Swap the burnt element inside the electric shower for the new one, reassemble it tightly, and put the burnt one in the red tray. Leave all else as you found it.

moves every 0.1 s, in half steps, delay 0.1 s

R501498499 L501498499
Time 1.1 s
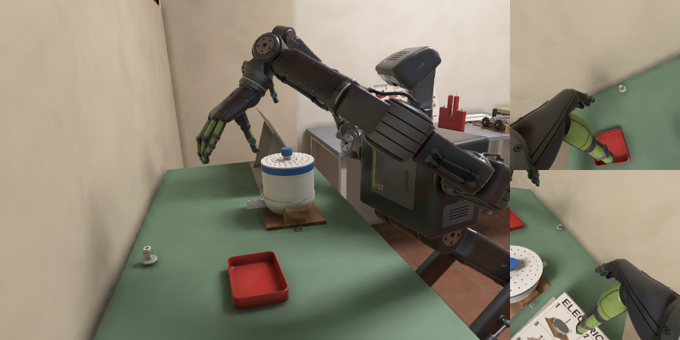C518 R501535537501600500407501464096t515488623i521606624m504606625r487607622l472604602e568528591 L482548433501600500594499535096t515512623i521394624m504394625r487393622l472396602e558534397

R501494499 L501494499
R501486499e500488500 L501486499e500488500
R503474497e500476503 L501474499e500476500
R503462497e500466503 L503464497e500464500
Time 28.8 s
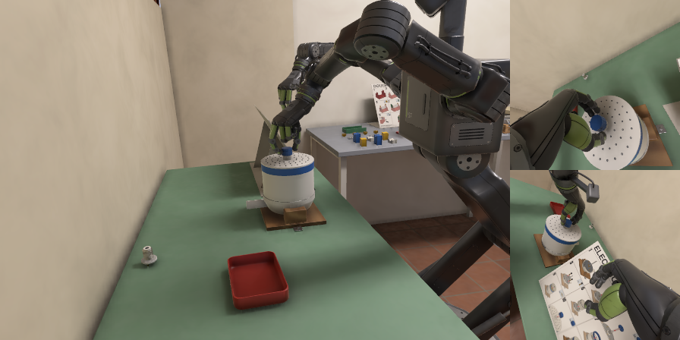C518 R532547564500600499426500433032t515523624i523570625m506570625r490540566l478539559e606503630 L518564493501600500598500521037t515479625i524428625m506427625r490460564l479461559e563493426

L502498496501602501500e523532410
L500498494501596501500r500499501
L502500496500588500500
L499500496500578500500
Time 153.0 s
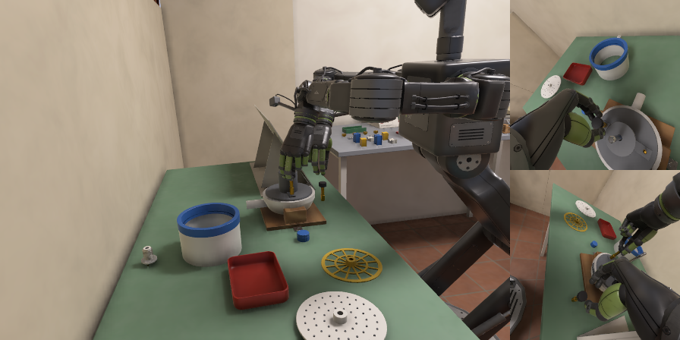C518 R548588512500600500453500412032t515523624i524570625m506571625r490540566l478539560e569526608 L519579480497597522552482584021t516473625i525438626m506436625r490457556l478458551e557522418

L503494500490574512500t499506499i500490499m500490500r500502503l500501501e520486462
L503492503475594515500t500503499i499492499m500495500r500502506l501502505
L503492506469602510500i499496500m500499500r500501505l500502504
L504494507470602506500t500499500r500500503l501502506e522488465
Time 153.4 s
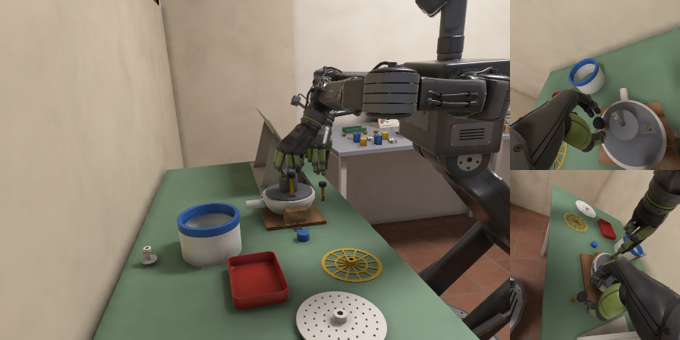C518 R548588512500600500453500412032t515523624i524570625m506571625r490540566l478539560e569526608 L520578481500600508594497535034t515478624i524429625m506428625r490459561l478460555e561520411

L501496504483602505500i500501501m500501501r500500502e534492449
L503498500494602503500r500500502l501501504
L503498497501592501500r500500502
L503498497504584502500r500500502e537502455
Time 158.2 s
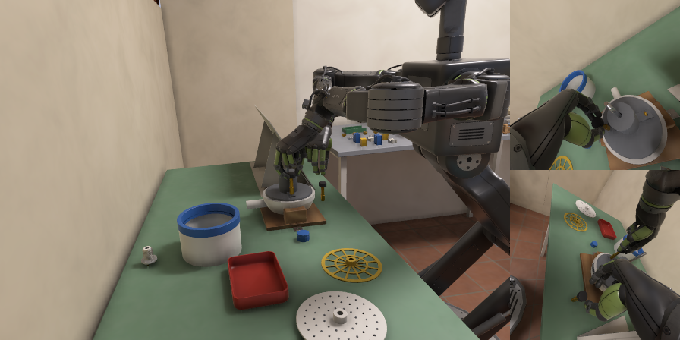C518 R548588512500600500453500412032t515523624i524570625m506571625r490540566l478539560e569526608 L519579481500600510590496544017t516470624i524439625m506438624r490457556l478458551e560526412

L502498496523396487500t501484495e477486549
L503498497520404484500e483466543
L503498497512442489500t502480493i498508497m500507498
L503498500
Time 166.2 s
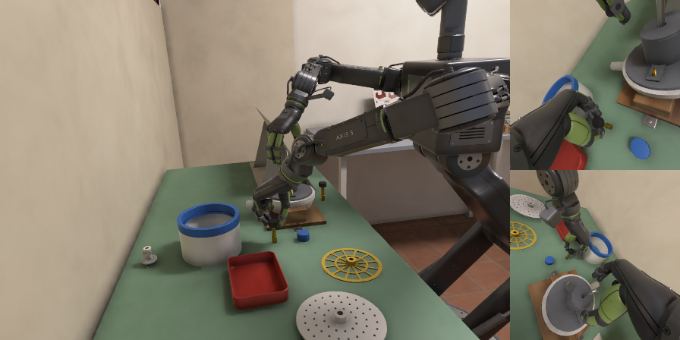C518 R518574492500600500425500434068t515505624i524588626m506588625r490540566l478539560e558517582 L504600449500600500588500452021t515471624i524435625m506435626r490457556l478458551e579523390

R504548502 L504492502t500507500i500492500m500493500r500502504l500501504
R503532503 L503466503t500505500i500496500m500496500r500501504l500501503
R503524503 L503444503r500502507l501502506
R504510502 L503442503l500500503
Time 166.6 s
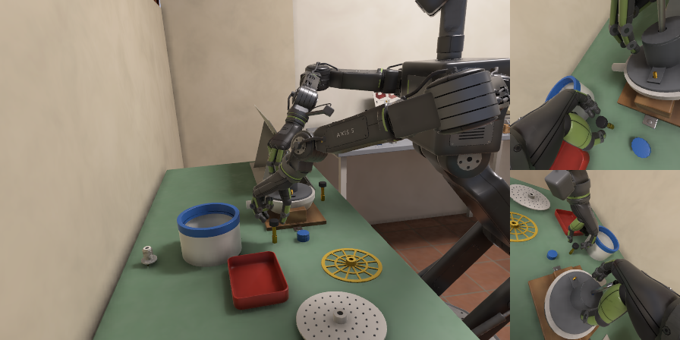C518 R518582492501600500425500433068t515505624i524588626m506588625r490540566l478539560e557522582 L504594449500600500588500453032t515477624i524430625m507429626r490459560l478460554e580521389

L504456502r500500504l500500503
L504474502r500500502l500500502
Lr500500502
hold
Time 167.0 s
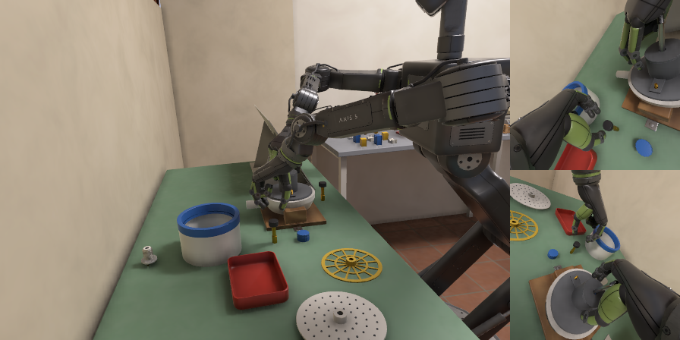C518 R519583492500600500425500433068t515505624i524588626m506588625r490540566l478539560e557522582 L505588449500600500588500453032t515477624i524430625m507429626r490459564l478460558e581519388

Lr500500502l500500501
hold
hold
Ll501501501
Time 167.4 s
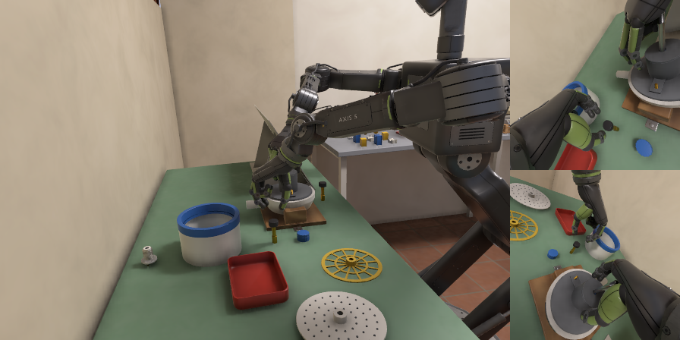C518 R519583492500600500425500433068t515505624i524588626m506588625r490540566l478539560e557522582 L505588449500600500588500453032t515477624i524430625m507429626r490459566l478460559e581519388

hold
Rt500507500i500496500m500495500
hold
Ri500496500m500495500
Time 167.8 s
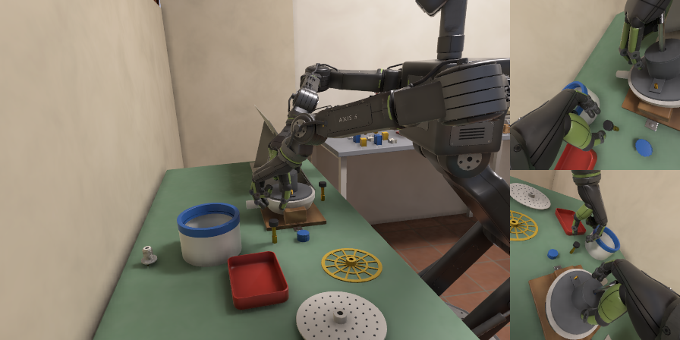C518 R519583492500600500425500433060t515510624i523585626m506585625r490540566l478539560e557522582 L505588449500600500588500453032t515477624i524430625m507429626r490459566l479461560e581519388

Rt500505500i500496500m500495500
Rt500504500i500496500m500495500
Rt500504500i500495500m500495500
Rt500499500i500495500m500499500
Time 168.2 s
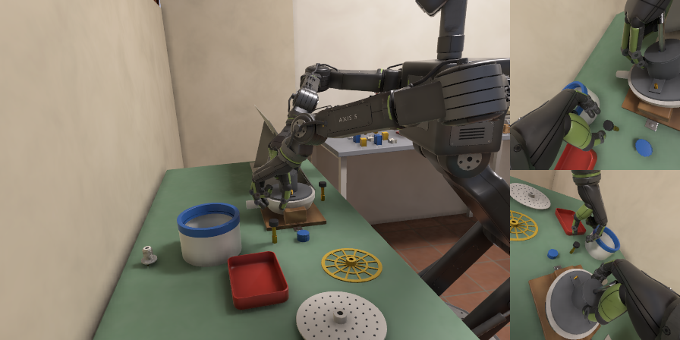C518 R519583492500600500425500433052t515513624i524580626m506580626r490540566l478539560e557522582 L505588449500600500588500453032t515477624i524430625m507429626r490459566l479461560e581519388

Ri500495500
Rt500505500i500498500m500497499
Rt501515498i500496499m500493498r500500498l501500498
Rt502523497i499492499m500490498r500500497
Rt502523496i499490498m500490498l501501497
Rt501522496i499488498m500488497r500500497
R501498501r500500497l501500498 L501498501
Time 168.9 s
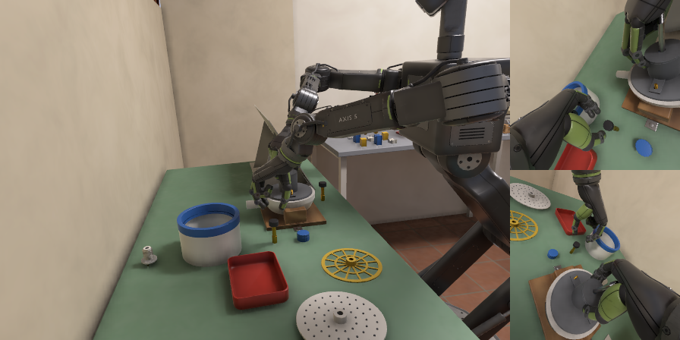C518 R519583492500600500425500434049t515515624i524578625m506579625r490540562l479540556e557522582 L505588449500600500588500453032t515477624i524430625m507429626r490459566l479461560e581519388

Rl500500498
Rm500488498r500500497l500500498
hold
R503492503t502522496r500501497l500501498 Lt500506500i500494500m500494500
R503466503e503476497 Lt500511500i500489500m500489500
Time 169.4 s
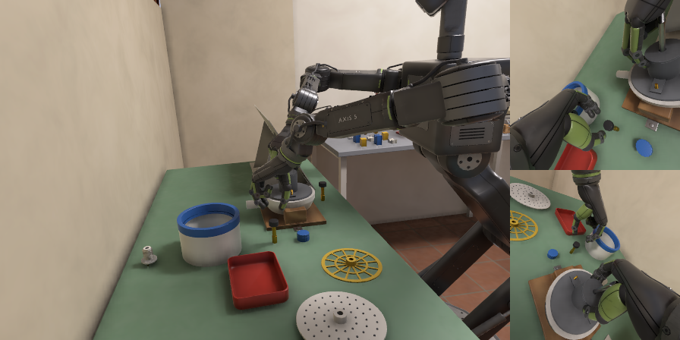C518 R519582492501600500425500433049t515515624i524578625m506579625r490540559l478540554e557522582 L505588449500600500588500453034t515478624i524429625m507428626r490459566l479461560e581519388

R501436501
R503420500r500501498l500501498
R503414503
R503414503
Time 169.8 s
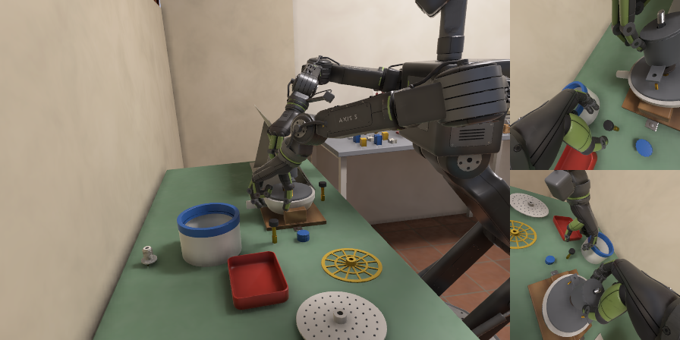C518 R519567492500600500425500434049t515515624i524578625m506579625r490542557l478542551e559513583 L505588449500600500588500453054t515488624i524419625m507418626r490459566l479461560e581520388

R503414503r500501499e510458496
R503412503499500501500e512456495
R504410504 L503492506
R511408517497498503500 L509470522e496482507
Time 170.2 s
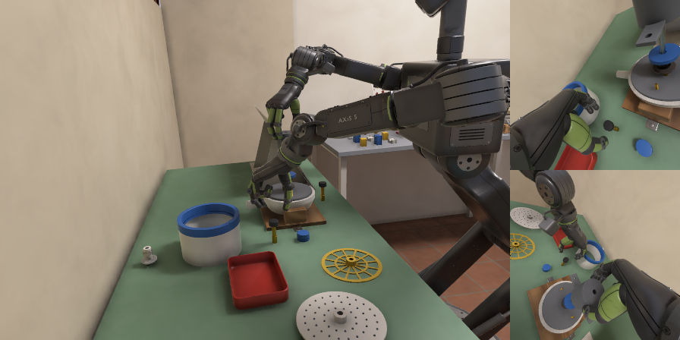C518 R519548492500600499425499434049t515515624i524578625m506579625r490542556l478542551e561504583 L505588449500600500588500453054t515488624i524419625m507418626r490459566l479461560e581520388

R516408535496494504500 L515446543e492470512
R523420557494494505500 L522438564e485470519
R533436573494494505500 L528442580e478466529
R535450585494494505500 L530446582
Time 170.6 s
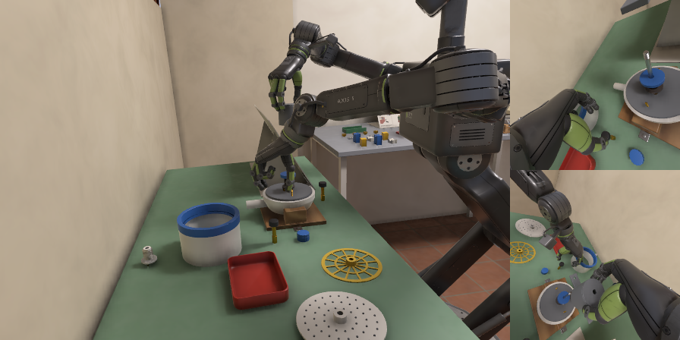C518 R523531503496600495428494431049t515515624i524578625m506579625r490542556l478542551e568500594 L508576462500600500588500453054t515488624i524419625m507418626r490459566l479461560e578512392

R538464590494494505500 L528448577
R541476591496496504500 L526452572
R539484592496496504500e559520579 L523456566
R539488592496494504500 L522462559
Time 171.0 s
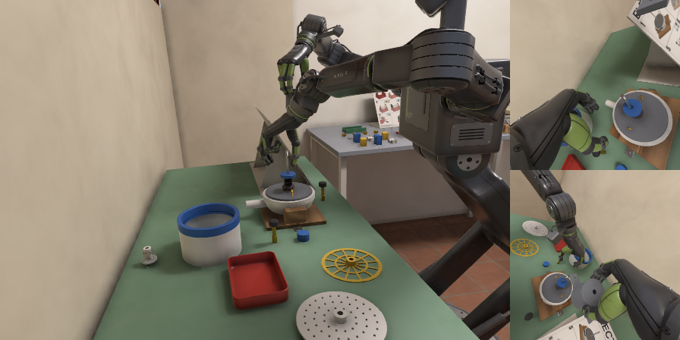C518 R531525523492599491431488428049t515515624i524578625m506579625r490542556l478542551e579504612 L514566478500600500588500453054t515488624i524419625m507418626r490459566l479461560e573506400

R541488593497494503500 L519464553e483472535
R538492588497496503500 L518470546e486472532
R534496575496496504500 L514476539e488480528
R522508550 L513486532e489488524
